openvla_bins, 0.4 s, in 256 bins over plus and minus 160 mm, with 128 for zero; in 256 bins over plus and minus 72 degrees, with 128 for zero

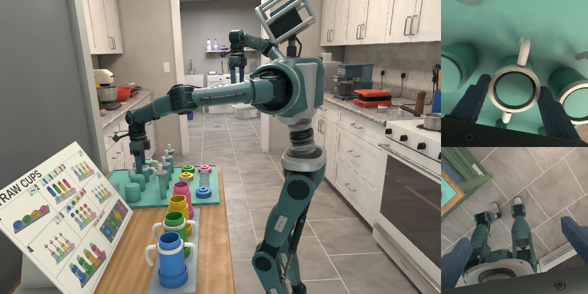R 85 -320 1500, 4 95 30, 39 -29 87, 110. L -329 82 1269, 3 95 30, -4 -30 95, 59. Base. Camera 522, -3 -95 -30

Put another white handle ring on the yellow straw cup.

128 128 128 128 128 128 255 128 86 113 128 128 128 102 128 128 128
